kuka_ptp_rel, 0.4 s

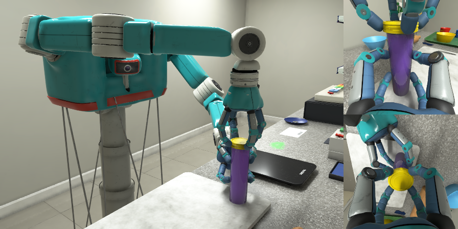R joints 89 19 -77 39 -87 86 -108, 603 -113 164, 0 0 -100, 82 -58 0, 43, tips 0 -27 123, 28 0 123, 0 29 123, -29 0 123. L joints 49 7 -59 52 -143 -13 -36, 598 -107 89, 62 -79 -3, -55 -46 70, 51, tips 0 32 122, 33 0 122, 0 -32 122, -34 0 123. Torso joints 574. Camera 885 -689 385, -63 74 -25, 76 64 -1

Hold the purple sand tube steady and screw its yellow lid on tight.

R: PTP_REL {A1 0.27, A2 -0.43, A3 -0.60, A4 -0.81, A5 0.45, A6 -0.08, A7 44.91}
R: GRIP(27.6)
R: SET_index({index_x 1.1, index_y 0.0, index_z 1.0})
R: SET_ring({ring_x -1.1, ring_y 0.0, ring_z 1.0})
L: GRIP(36.6)
